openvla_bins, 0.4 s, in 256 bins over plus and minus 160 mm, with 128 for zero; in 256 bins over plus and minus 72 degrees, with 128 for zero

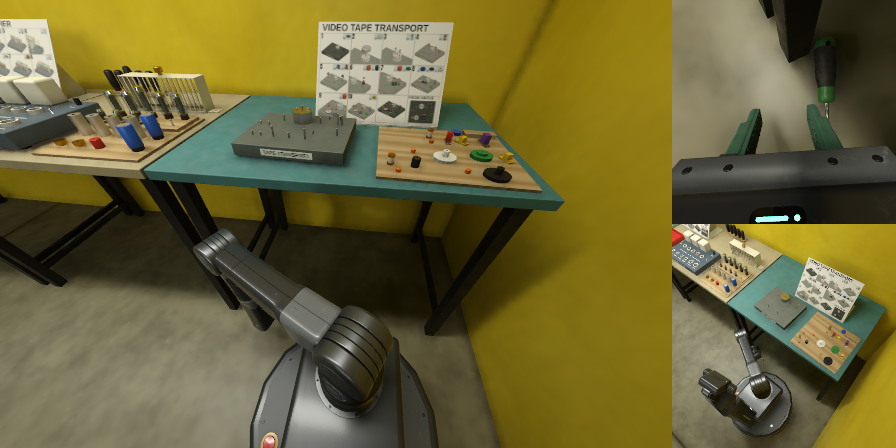R -343 426 1053, -45 47 75, 47 -59 65, 50. Base. Head 8 43. Camera 1130, 0 -72 -69

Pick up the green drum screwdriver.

132 106 178 133 126 134 116 128 128 128 128 128
